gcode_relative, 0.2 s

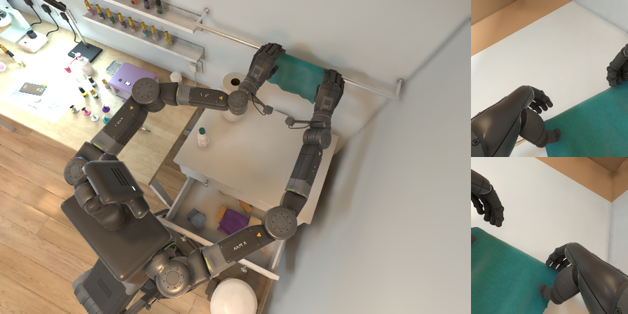R 824 -134 719, 80 49 -34, 33 11 94, 40, tips 15 19 124, 21 74 125, 4 74 125, -13 75 121, -27 77 110. L 765 27 741, 94 7 -33, -32 -10 -94, 47, tips 15 -16 124, 21 -78 126, 4 -78 126, -12 -78 122, -28 -80 109. Base. Camera 148 -302 1397, 33 25 -91, 69 -73 5

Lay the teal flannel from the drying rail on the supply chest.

T1 G91 G1 X0.7 Y0.1 Z-1.4 A0.0 B0.0 C0.0 S40.1
